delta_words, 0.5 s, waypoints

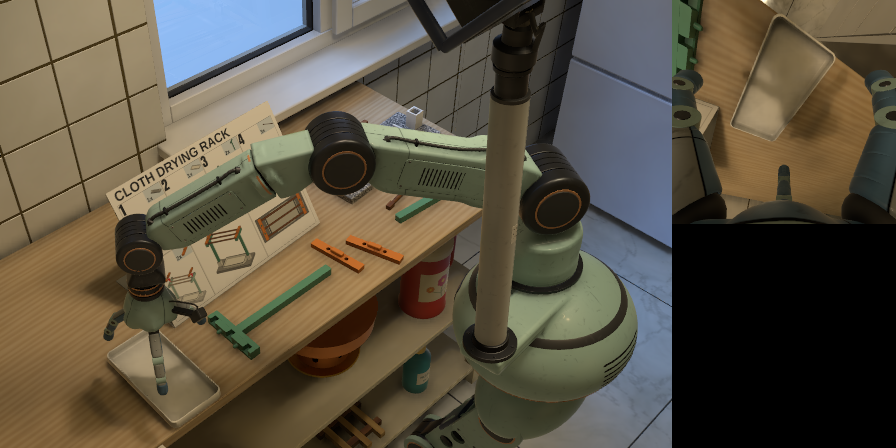R -315 1179 972, -1 100 -2, -72 -2 -70, 142, tips 0 -95 139, 82 48 139, -82 47 138. Base. Camera 1289, 0 67 74, 100 0 0

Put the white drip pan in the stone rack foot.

R right 2 up 1 near 1 tipaway 0t500500499i500500500m500501500 B526515500
